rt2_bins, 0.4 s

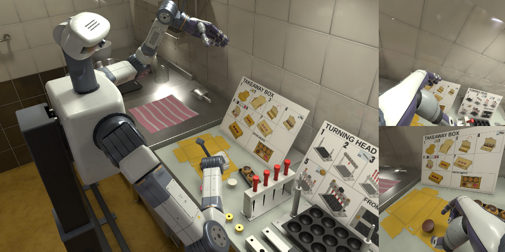R 459 -44 70, -7 67 -74, 100 9 -1, 36, tips 15 11 124, 15 82 125, 6 43 74, -10 40 66, -21 39 60. L 586 76 534, 15 -82 -55, -95 -27 15, 96, tips 15 12 123, 21 -106 124, 4 -106 125, -13 -107 122, -28 -104 102. Base. Camera -112 -909 953, 41 73 -55, 85 -52 -6

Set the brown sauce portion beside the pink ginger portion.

0 122 135 126 142 129 71 158 128 128 128 128 128 128 128 128 128 128 128 128 128 128 128 128 128 128 128 128 128 0 128 128 128 128 128 128 128 128 128 128 128 128 128 128 128 128 128 128
